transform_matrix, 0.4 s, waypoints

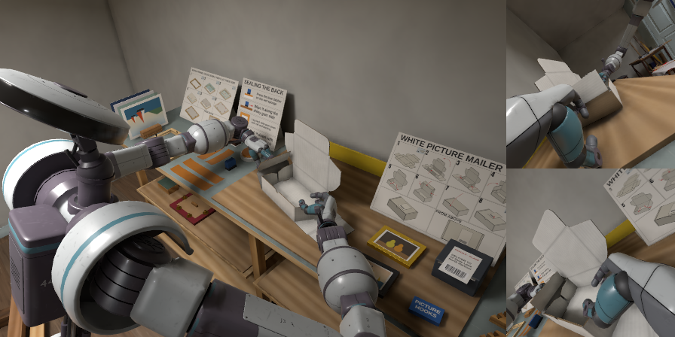R 732 -45 80, 5 96 -28, 100 -6 -1, 12, tips 25 42 148, 22 99 150, 7 49 79. L 827 250 39, -2 -55 -84, 4 84 -55, 24, tips 24 -27 133, 25 -90 135, 8 -54 93. Base. Camera -41 -705 938, 52 64 -57, 73 -68 -9
right matrix: 0.030 0.998 0.051 0.732 0.275 -0.057 0.960 -0.045 0.961 -0.014 -0.276 0.080; gripper: 0.012; thumb: 0.025 0.042 0.148; index: 0.022 0.099 0.150; middle: 0.007 0.049 0.079
left matrix: -0.999 0.038 -0.019 0.827 0.042 0.836 -0.547 0.250 -0.005 -0.547 -0.837 0.039; gripper: 0.024; thumb: 0.024 -0.027 0.133; index: 0.025 -0.090 0.135; middle: 0.008 -0.054 0.093
base: 0.000 0.000 0.000

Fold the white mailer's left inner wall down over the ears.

right matrix: 0.023 0.998 0.056 0.733 0.273 -0.060 0.960 -0.045 0.962 -0.007 -0.274 0.062; thumb: 0.006 0.042 0.146; index: 0.021 0.098 0.150
left matrix: -0.999 0.031 -0.028 0.822 0.041 0.687 -0.726 0.213 -0.003 -0.726 -0.687 0.065; gripper: 0.025
